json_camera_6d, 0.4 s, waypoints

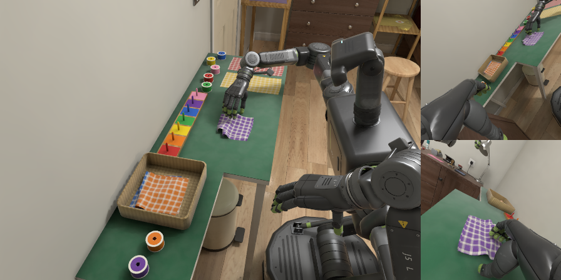R 112 -110 1250, -5 91 41, -51 32 -79, 67, tips 15 6 125, 21 87 125, 4 88 126, -13 88 121, -28 90 109. L 197 148 604, 1 74 67, 81 39 -45, 96, tips 15 12 123, 21 -106 124, 4 -106 125, -13 -107 122, -28 -104 102. Base. Camera 1598, -1 -75 -67
{"right": {"position": [0.112, -0.110, 1.250], "rotation": [0.857, 0.252, -0.450, -0.513, 0.324, -0.795], "gripper": 0.067, "thumb": [0.015, 0.006, 0.125], "index": [0.021, 0.087, 0.125], "middle": [0.004, 0.088, 0.126], "ring": [-0.013, 0.088, 0.121], "little": [-0.028, 0.090, 0.109]}, "left": {"position": [0.197, 0.148, 0.604], "rotation": [0.593, -0.542, 0.596, 0.806, 0.391, -0.445], "gripper": 0.096, "thumb": [0.015, 0.012, 0.123], "index": [0.021, -0.106, 0.124], "middle": [0.004, -0.106, 0.125], "ring": [-0.013, -0.107, 0.122], "little": [-0.028, -0.104, 0.102]}, "base": [0.000, 0.000, 0.000]}

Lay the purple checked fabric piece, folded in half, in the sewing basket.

{"right": {"position": [0.112, -0.117, 1.245], "rotation": [0.866, 0.252, -0.431, -0.497, 0.353, -0.792], "gripper": 0.066, "thumb": [0.015, 0.007, 0.125], "index": [0.021, 0.087, 0.125], "middle": [0.004, 0.088, 0.126], "ring": [-0.013, 0.088, 0.121], "little": [-0.028, 0.089, 0.109]}, "left": {"position": [0.197, 0.149, 0.604], "rotation": [0.592, -0.543, 0.595, 0.806, 0.391, -0.445], "gripper": 0.096, "thumb": [0.015, 0.012, 0.123], "index": [0.021, -0.106, 0.124], "middle": [0.004, -0.106, 0.125], "ring": [-0.013, -0.107, 0.122], "little": [-0.028, -0.104, 0.102]}, "base": [0.000, 0.000, 0.000]}
